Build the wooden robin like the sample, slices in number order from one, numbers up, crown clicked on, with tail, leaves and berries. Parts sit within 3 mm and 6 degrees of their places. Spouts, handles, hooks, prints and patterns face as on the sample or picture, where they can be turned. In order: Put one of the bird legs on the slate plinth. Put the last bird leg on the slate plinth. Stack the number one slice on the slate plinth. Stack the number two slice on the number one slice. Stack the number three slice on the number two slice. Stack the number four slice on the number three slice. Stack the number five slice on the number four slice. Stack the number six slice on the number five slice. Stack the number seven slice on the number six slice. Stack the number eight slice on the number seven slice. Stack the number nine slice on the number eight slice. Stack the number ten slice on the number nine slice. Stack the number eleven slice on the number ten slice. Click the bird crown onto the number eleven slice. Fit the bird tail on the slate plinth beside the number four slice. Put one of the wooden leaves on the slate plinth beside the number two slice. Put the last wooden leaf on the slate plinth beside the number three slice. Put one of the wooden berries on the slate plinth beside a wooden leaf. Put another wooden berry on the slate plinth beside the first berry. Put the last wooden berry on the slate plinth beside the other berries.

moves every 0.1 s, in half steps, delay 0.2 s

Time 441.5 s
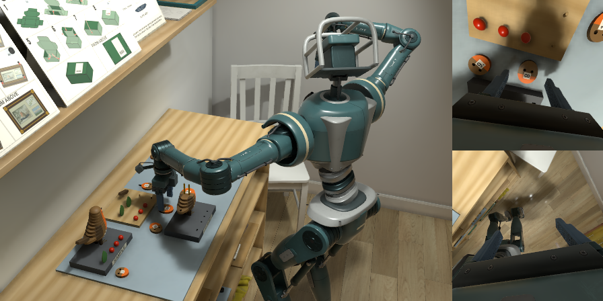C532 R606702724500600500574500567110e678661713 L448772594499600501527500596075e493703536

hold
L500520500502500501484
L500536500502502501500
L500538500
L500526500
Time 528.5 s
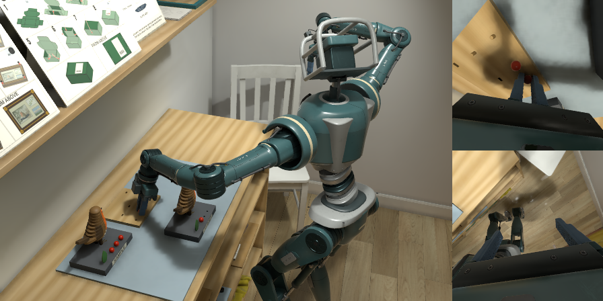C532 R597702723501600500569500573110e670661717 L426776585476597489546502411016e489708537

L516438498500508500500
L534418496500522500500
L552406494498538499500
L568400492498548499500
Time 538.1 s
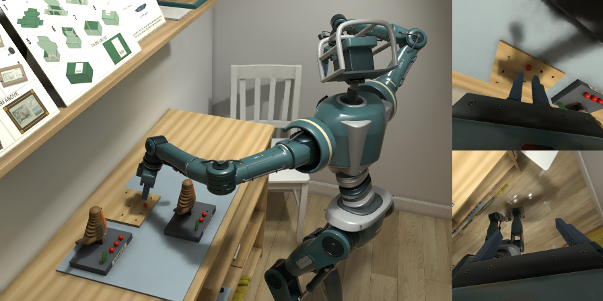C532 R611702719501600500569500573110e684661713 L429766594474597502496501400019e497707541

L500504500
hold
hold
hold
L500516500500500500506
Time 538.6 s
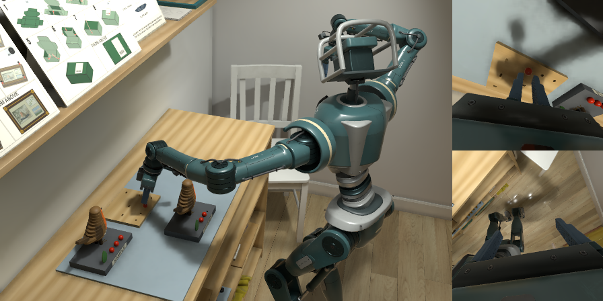C532 R611702719501600500569500573110e684661713 L429769594474596502496501400019e497707541

L500532500
L500534500
L500524500
L500512500
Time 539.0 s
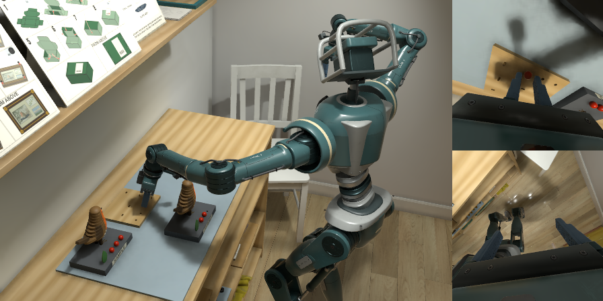C532 R611702719501600500569500573110e684661713 L429773594474596502496501400025e497708542

hold
hold
hold
L500500500500500500482
hold
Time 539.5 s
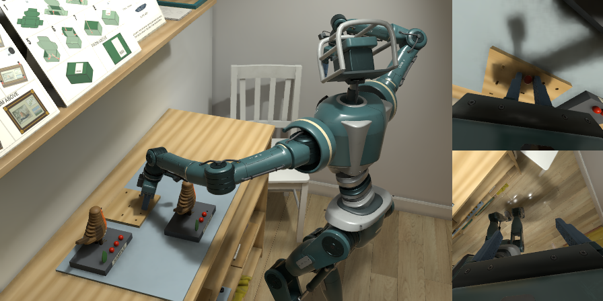C532 R611702719501600500569500573110e684661713 L429776594474596502496501400025e496708542

hold
hold
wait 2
L500488500
L500470500
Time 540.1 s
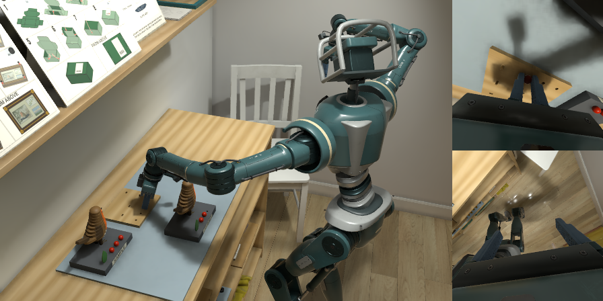C532 R611702719501600500569500573110e684661713 L429776594473596502496501400016e496708542

L500446500
L500428500
L511418498500502500500
L524412497500504500500
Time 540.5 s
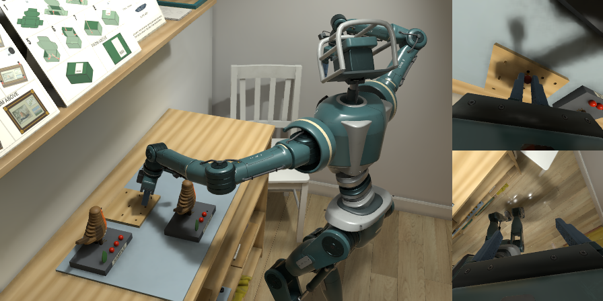C532 R611702719501600500569500573110e684661713 L429767594473596502496501400016e497706541

L550408493500514500500
L574406489500524500500
L594412485501530498500
L604420485499532497500
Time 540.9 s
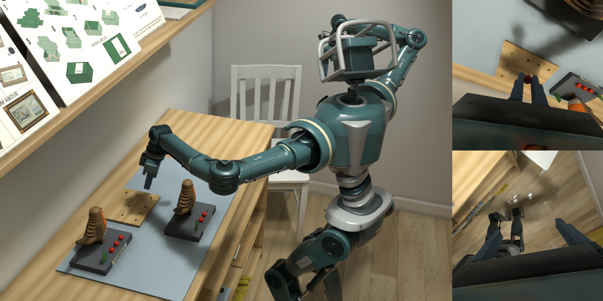C532 R611702719501600500569500573110e684661713 L437748593473596504488501401016e502704534

L611432485499534497500
L616448484498534499500
L620480482498532499500
L615514483499530497500e567522451
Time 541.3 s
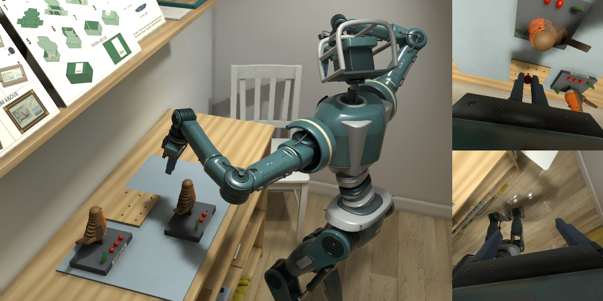C532 R611702719501600500569500573110e684661713 L460732590474596510465501406016e512705523

L593560487499532497500e569528454
L568598492501530498500
L538620497501522498500
L518624498501512498500
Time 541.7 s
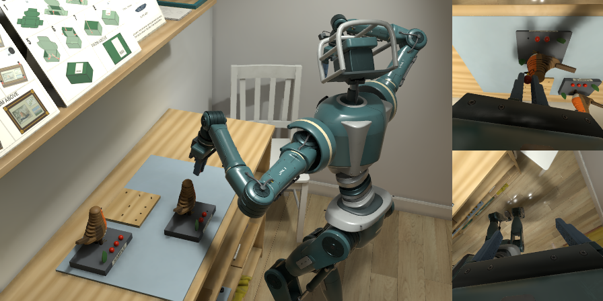C532 R611702719501600499569500573110e684661713 L480736587476596514447499415016e523708515

L507608500501506498500e516498494
L503584499e502498501
L500556500e499502502
L500534500e496498502
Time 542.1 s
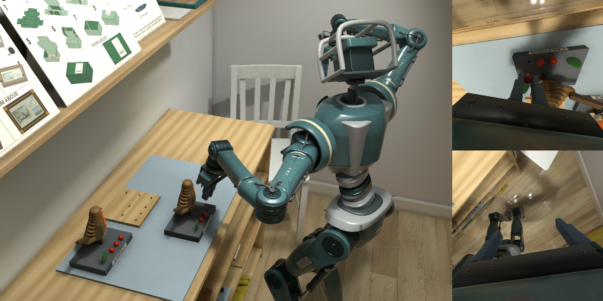C532 R611702719501600500569500573110e684662713 L485763586479596517438500422016e531708511

L500514500e499500502
hold
L500500500
hold
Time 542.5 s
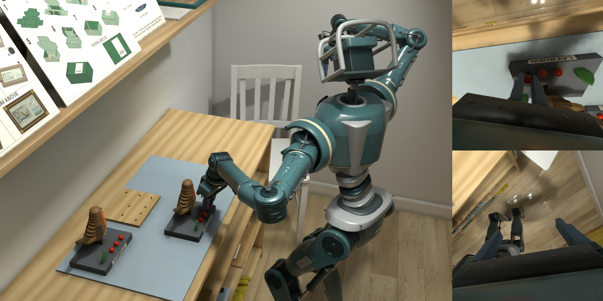C532 R611702719501600500569500573110e684661713 L485769586479596517438501422016e531708511

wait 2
L500506500
L499512502497496501500
L498512499497480501500
L500508500500460500500
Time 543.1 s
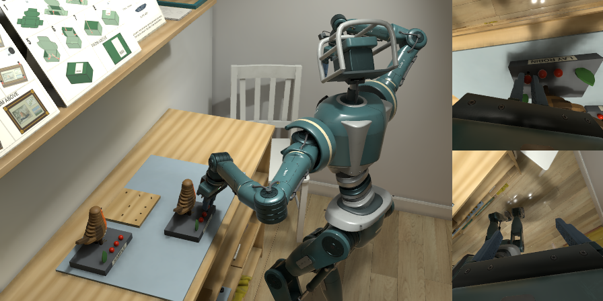C532 R611702719501600500569500573110e684661713 L485770586479596517438500422016e531708511

L500506500500448500500
L500506500500448500500
L500506500500468500500
L500504500500488500500
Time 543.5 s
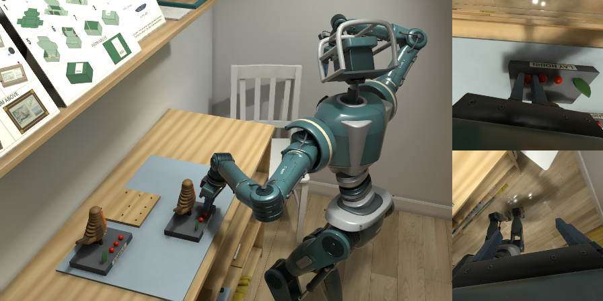C532 R611702719501600500569500573110e684661713 L485772586476596511459500409016e528708513

hold
hold
L498514499500504500500
L498526499501508498500
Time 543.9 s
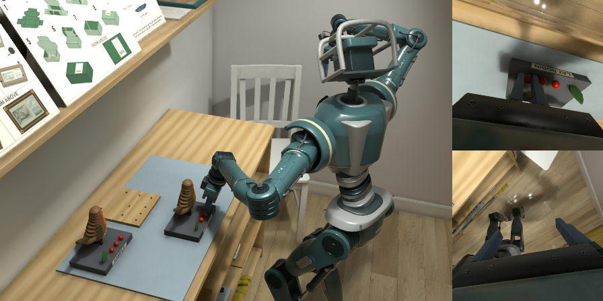C532 R611702719501600500569500573110e684661713 L485772586474596507473500404016e526707514

L497524501
L497524501
hold
L498522499499502497500
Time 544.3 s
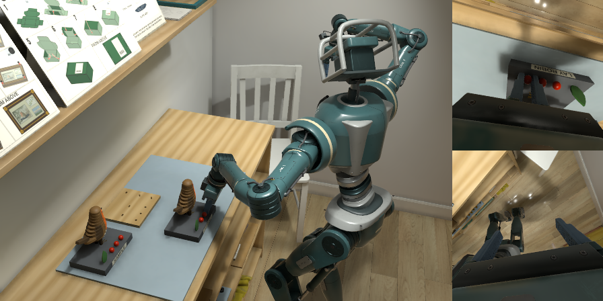C532 R612702719500600500569500573110e684661713 L485773586474596508471500404016e526707513

L500512500
L500504500e500506500
L500502500e500506500
Le500502500
hold
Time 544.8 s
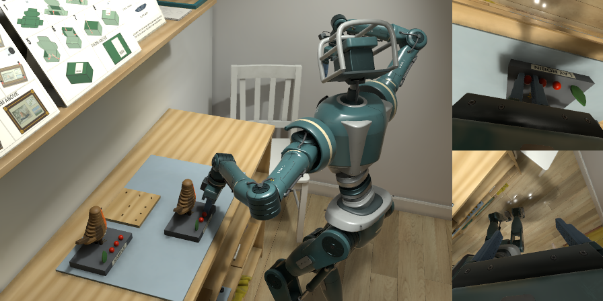C532 R611702719501600499569500573110e684662713 L485773586475596508470500405016e526708513

hold
L500502500500500500510
L500502500500500500503
hold
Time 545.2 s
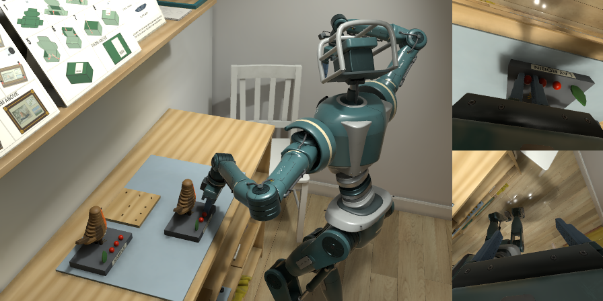C532 R611701719501600500569500573110e684661713 L485773586475596508470500405016e526708513

hold
hold
hold
hold
L500472500
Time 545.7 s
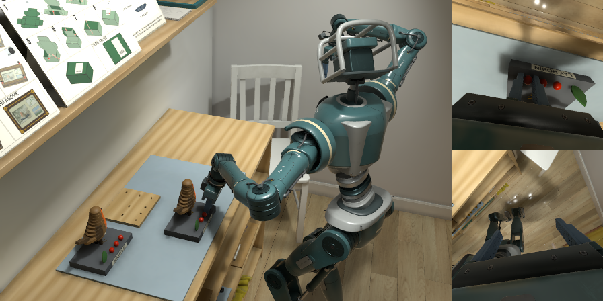C532 R611702719501600500569500573110e684661713 L485773586475596508470501405019e526708513

L500446500
L500458500
L500486500
hold
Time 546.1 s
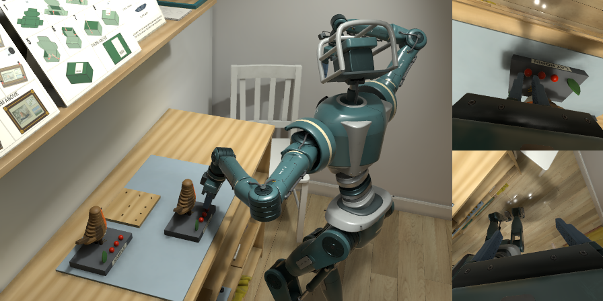C532 R611702719501600500569500573110e684661713 L485766586475596508470500405019e527708513

hold
L501476498500500500540
L502450494499500502540e511512495
L507426483501500506540
L510416471504500508540
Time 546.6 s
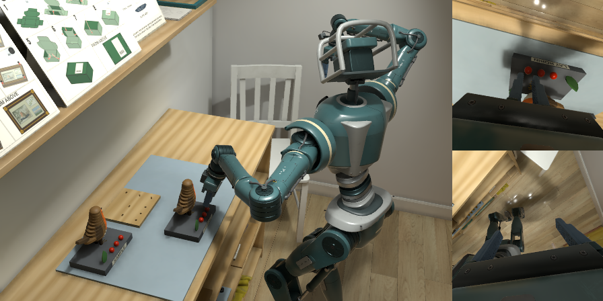C532 R611702719501600500569500573110e684661713 L485764586475596508470500405021e528708513

L513424463503500509540
L512438467502500508540
L507456478501500506540
L504474486501500503540
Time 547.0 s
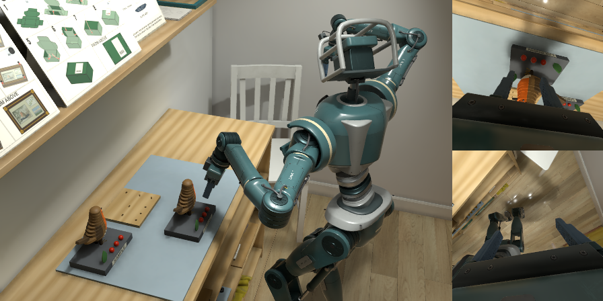C532 R611702718501600500569500573110e684661713 L487748581469595510470501405057e536711509

L502488494501500503535
L501496498500500500500
hold
hold
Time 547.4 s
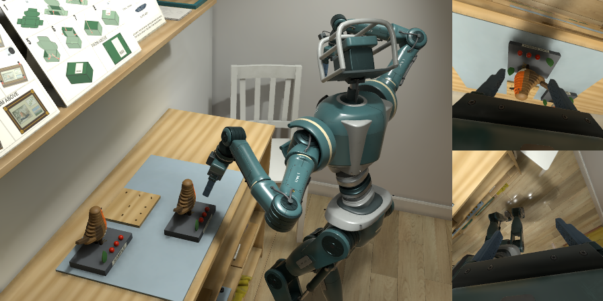C532 R611702719501600500569500573110e684661713 L488741577466594511470500405098e540712508

hold
hold
hold
hold
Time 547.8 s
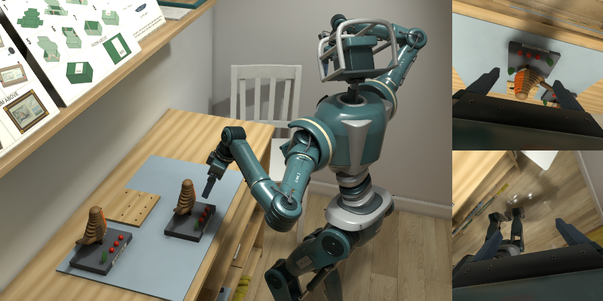C532 R611702719501600500569500573110e684661713 L488741577467594511470500405110e540712508

hold
hold
hold
hold
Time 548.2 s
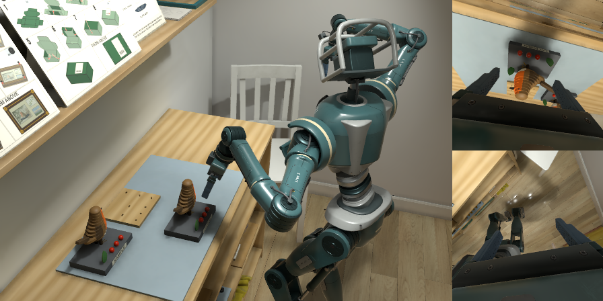C532 R611702719501600500569500573110e684661713 L488741577467594511470500405110e540712508

hold
hold
hold
hold
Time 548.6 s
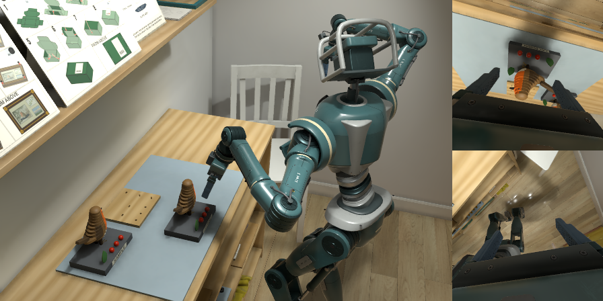C532 R611702719501600500569500573110e684661713 L488741577467594511470500405110e540712508

done
